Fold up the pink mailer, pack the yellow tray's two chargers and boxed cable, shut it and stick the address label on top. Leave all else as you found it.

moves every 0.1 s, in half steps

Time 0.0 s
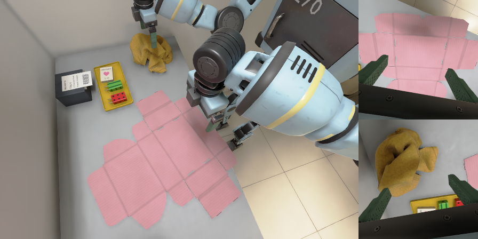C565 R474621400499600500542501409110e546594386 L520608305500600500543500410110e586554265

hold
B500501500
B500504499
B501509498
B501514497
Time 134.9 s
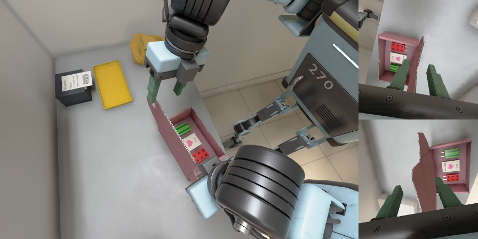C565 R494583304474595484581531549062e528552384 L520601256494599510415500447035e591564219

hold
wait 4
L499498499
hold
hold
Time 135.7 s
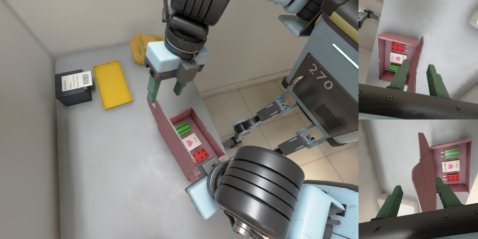C565 R494583304474595484581531549062e528552384 L519601256494599510415500448035e591563219

hold
L500530500500500500497
L500558500
L499566499500500500490e504528493
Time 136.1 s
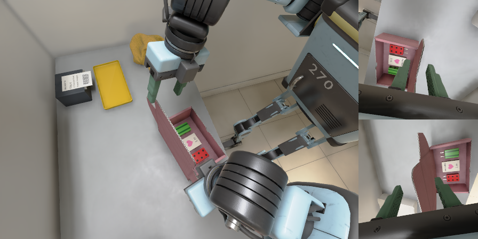C565 R494583304474595484581531549062e528552384 L519608256494599510415501448025e591567219

L497552497
L499530499
hold
hold
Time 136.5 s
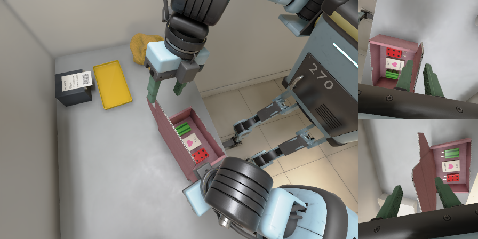C565 R494583304474595484581531549062e528552384 L519614256494599510415500448022e591570218

L501500501500500500478
hold
L500500500
hold
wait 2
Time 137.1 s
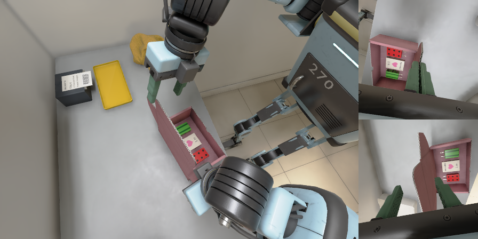C565 R494583304474595484581531549062e528552384 L519614256494599510415500448002e591570218

L508502506494500511500
L518504510489500520500
L524506513484500524500
L524508513484500524500
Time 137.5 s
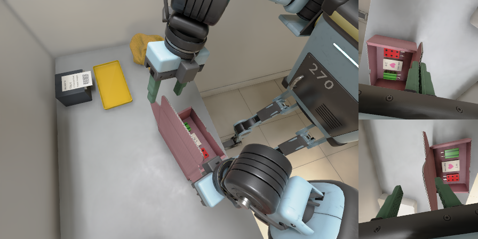C565 R495583304474595484581531549062e528552384 L522614258482598503416486448002e595570214

R497510500 L523508514484500524500
R496522499 L521506513487500521500
R499540499 L514504509491500514500
R504552501
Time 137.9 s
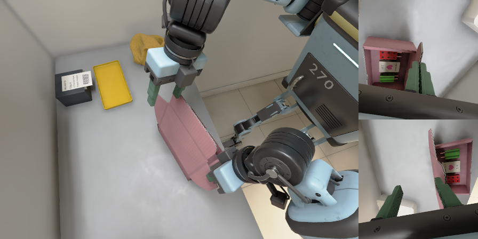C565 R494588304474595484581531549062e528555385 L527615261468594494419469450002e599570210

R520546514
R538536524
R541538527 L500500500
R537552523
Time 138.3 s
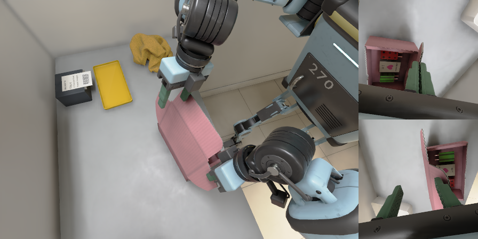C565 R500596308473595483581532549061e527559391 L527615261467594494419468451002e599570210

R521566516e499524518
R508574509503500500489 L499498499501498499500
R496572501 L500500500503490500500e500494500
R489566497500500500472 L504502501507478501500
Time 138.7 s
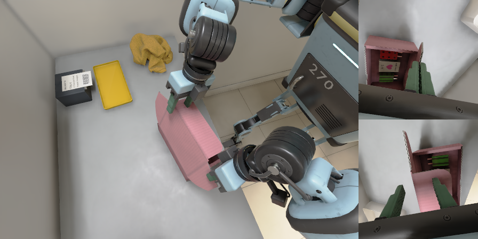C565 R503609309474595484581531549050e527565394 L527615261466594494421468448002e599570210

R484556493 L508504506511460506500
R483546491501500501490 L510504510516446507500
R484532490 L508504514518438510500
R489526494501498499497 L507504516518436510500
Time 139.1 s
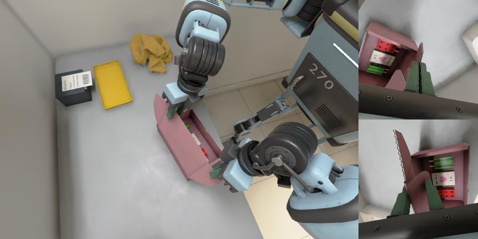C565 R500617308473595484581532549027e526569392 L529616263464593491446472421002e598572210

R492516497 L506504517517436511500e489510511
L504504518517436511500e487508513
L501504518520436511500e486512517
R500504500 L499502518520438511500
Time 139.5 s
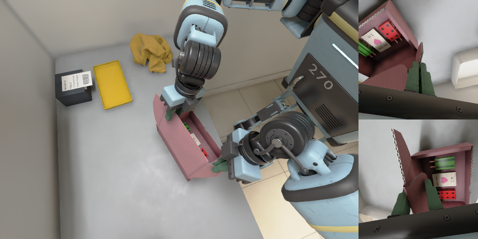C565 R499618307474595484581531550026e526570392 L530617266462592486485479403002e596575213

L496502518518436513500
L496502518518436513500
L494502517518436513500
R501504501500500500503 L493500516517440511500
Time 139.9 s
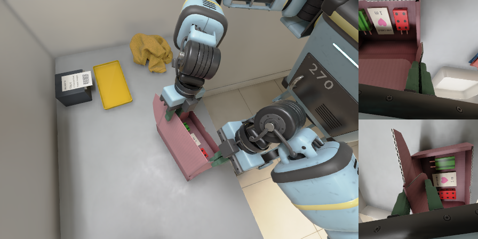C565 R499618307474595484581531549026e526570392 L530618270463591481531492405002e592579218

R497504508 L493500510514452509500e484506521
R491504517501500499505 L496500507508468506500
R481500532 L499500504503484503500
R472498548500502500494 L500500500501494501500
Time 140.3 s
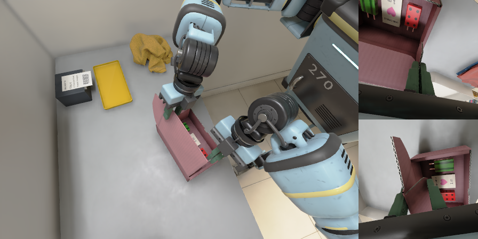C565 R498619310474595484581531550033e527570395 L528618273465591477559502419002e589580222

R463494559500506500500e508492548
R463492565499512499492
R479492549493528496496
R498500533489544491500
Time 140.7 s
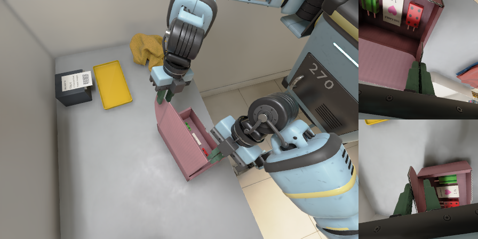C565 R492617322474595484587531540022e528570404 L528618273465591477559503419002e590580222

R515504516486554491500
R523508506486558491493
R525506500484558490500
R524506496484558490492e500502500
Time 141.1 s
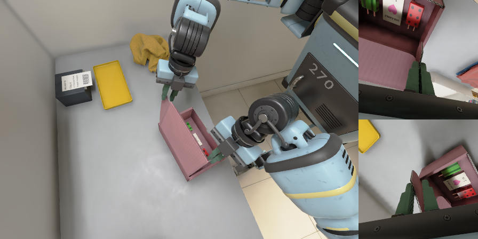C565 R496618324473595484596527498017e529572407 L529618272465591477559502419002e590580222

R523506492486558489500
R521506490486558489500
R520504486483560489500
R518502485483558489500
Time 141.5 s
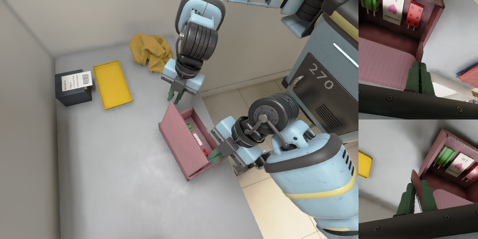C565 R500619322474595484587517455014e529573406 L529618272465591477559502419002e590580221

R517500483484558490500
R516500482484558490500e496504484
R516500479483558491500e496502484
R514500480484554490500
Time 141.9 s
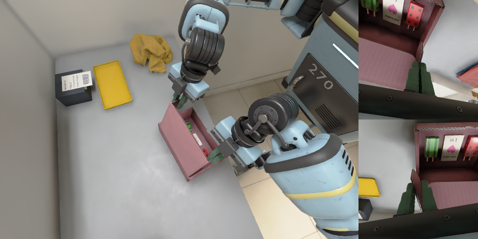C565 R504620319473595484561504421014e528575403 L529618272465591477559502419002e590580221

R510500484489542491500
R507500490493528496500
R504500496496514499500
hold
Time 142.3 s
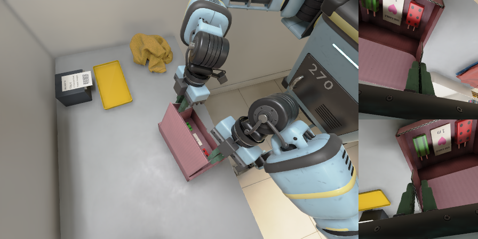C565 R505620316473595484541496409014e528576401 L529618272465591477559502419002e590580221

hold
R504506504496500507500 L504506504496498507500
R508512506491500514500 L510510507491498514500
R514518509487500518500 L516516510489500520500
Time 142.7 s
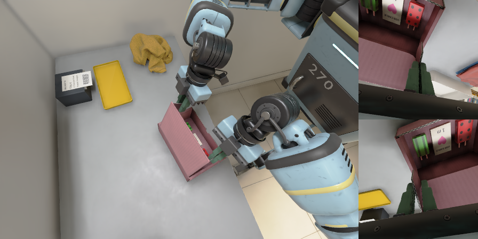C565 R506621317468593481541496409014e528577403 L530619273460588474559503419002e590581221

R517520509487500521500 L517518511486500523500
R514522509486500523500 L517520511484500524500
R513524507484500524500 L516522510486500523500
R514524509484500524500 L516524510486498523500
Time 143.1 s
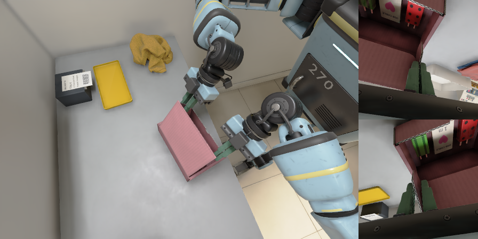C565 R509625319453584472542494410014e531582411 L533623275446577466558505419002e590584222

R516518510486498523506 L516524510484498524500
R523490520493492518500e513498533 L516528510484500527500e493516518
R527460527503488511517 L516534510481500530500e491518523
R515448521506486494500 L514536509480500531500e490524530
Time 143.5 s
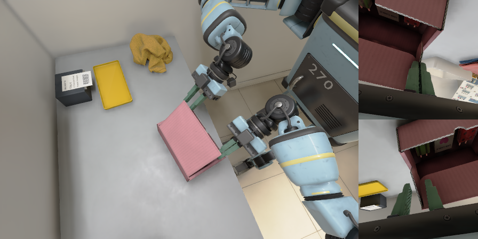C565 R514623323444575465548495412033e534582417 L537628277432559457557506418002e588588226

R499458507504486476515 L511538509480500531500e490530532
R483484489497488463500 L508536506481500530500e490530532
R476510473492490455516 L507536507483500528500e476498544
R472524466489490449500 L507532507487500521500e459454561
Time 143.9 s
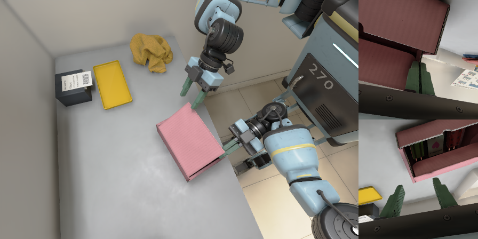C565 R512620321467586460553482417062e534578419 L539636279421534450556508417002e585592234

R469526463486490446508 L503522503491500514500e457432568
R476542465487492453500 L501512499494500508500e473448549
R487558467492496466500 Le490478521
R499562476496498482500
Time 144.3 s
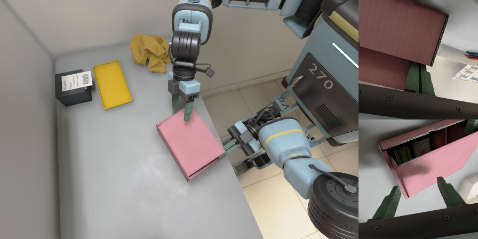C565 R506628314499588452547458423070e532583413 L539639279418526449555508417002e579581244

R503554486
R503538494
R501524499
R501518501
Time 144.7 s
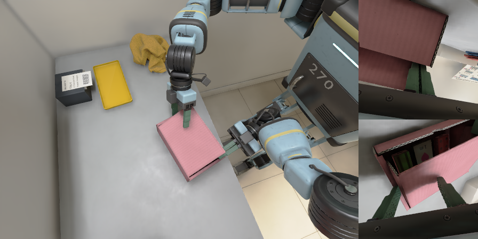C565 R507635312501587450547455424070e532587411 L539639279418525449555508417002e579582244

R501518501
hold
hold
L500498500501498499511
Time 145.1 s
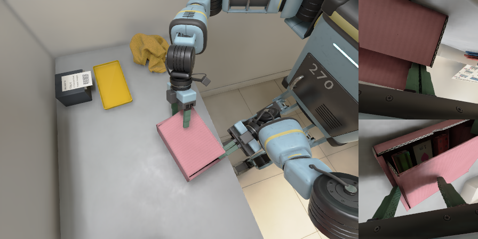C565 R507636312501586450546455424070e532587411 L539639279418525448555508417002e579582244

hold
hold
L499500499500500500500
L500498500e497492503
L506496503499500499500e491476517
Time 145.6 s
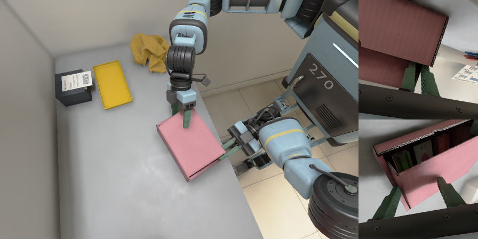C565 R507636312501587450547455424070e532587411 L539639279418526449555508417012e579581244

L516492507497502497500e486458534
L528486514494504497500e483442551
L537480517493512496500e487438552
L542474511492526494500e496438524
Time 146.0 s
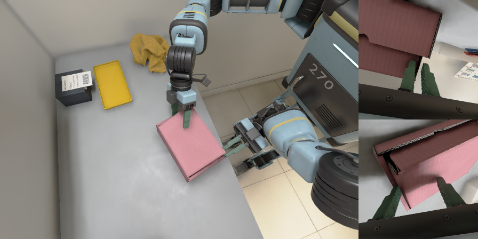C565 R507636311501587450546456423069e532587411 L545636282416526452551504414013e576570253

L545472497494534491500e506448480
L545460472501524490500
L533458453509508483497
R503516503507500501500 L506468455517498472500e543424410
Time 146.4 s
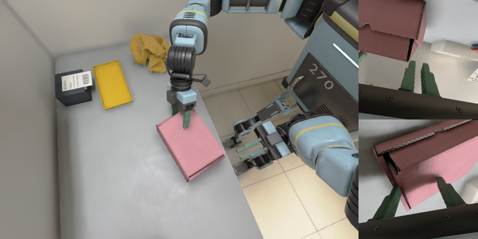C565 R507636311501587451547456423069e532587411 L554628277412534466536501407010e579558244

R501520501514500506500 L480482466521494462500e554428404
R504524501523500511500 L468490473524494459500e564462394
R504526501530500516500 L463492477526494458500e563478404
R503528503532500516500e493492476 L459494479526494458500e558474428
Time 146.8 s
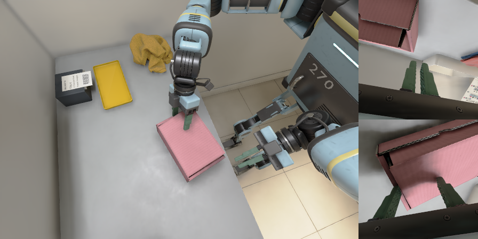C565 R507637311493593463550471418069e530584406 L549625271428563471541506409010e592548223

R501528504532500519500e487490453 L460496483526494458497e547474451
R500528506532500519500e487486450 L462494484527494459500e538480465
R500526506530500516500 L462490484527494459490
R500524506523502511500 L465492484526496458500
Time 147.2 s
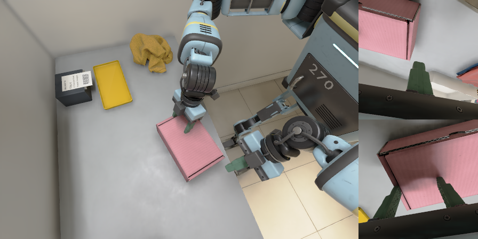C565 R507640311480597484552496415068e527581396 L541624267452586483548509413000e600544215

R499520507514502506500 L468492487524496462500
R499518507507500501500 L477494491517496472500
R499512507 L487496496510498482500
R499498507500500497500 L494500500
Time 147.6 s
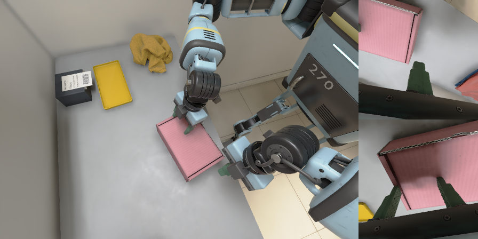C565 R507641311477597490552503415069e527581392 L536622265471595494552510415000e600545214

R491482511500498500495
R470456518506492509500 L500500500500500500500
R450444529515484518490
R432452536524478527500
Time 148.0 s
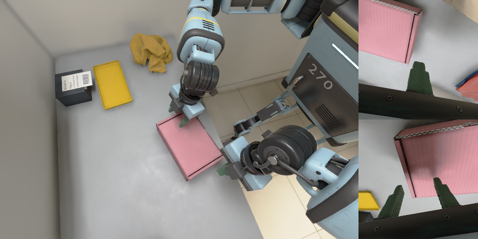C565 R501633315472596493557511419056e527576394 L536622265473596495552510415000e600546214

R421466542530474530492e499462501
R416472546532472533500e500464503
R415472548531472534493
R412474548531474534500
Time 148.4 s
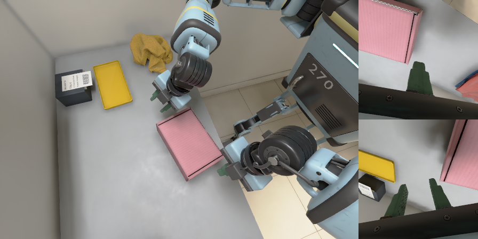C565 R484626324450587507565542437041e527569395 L536622265473596495552510415000e600545214

R406480551532474533500
R402486555531474531500
R399494558527476530500e504492524
R402502558525478528500
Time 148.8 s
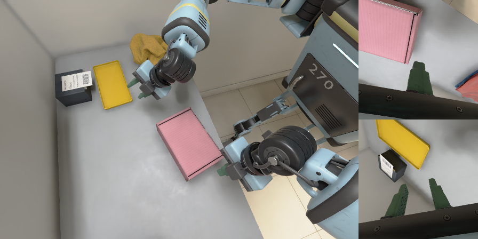C565 R463623336430570513562569462041e527567399 L536622265473596495552510415000e600546214

R402506558524478527497
R402510555523478526500
R401510556523480526500
R404512556523480526500e501518504
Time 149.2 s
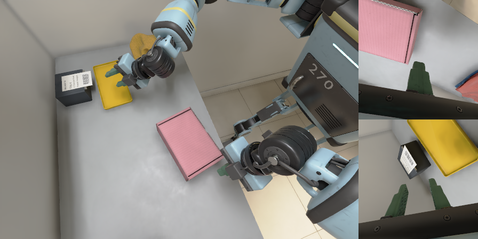C565 R442624349416553513551585485041e528571402 L536622265473596495552510415000e600546214

R408518552521480524500e500522497
R419538541521480524500e499540484
R436558527518482521500e499554473
R460558511513488516500
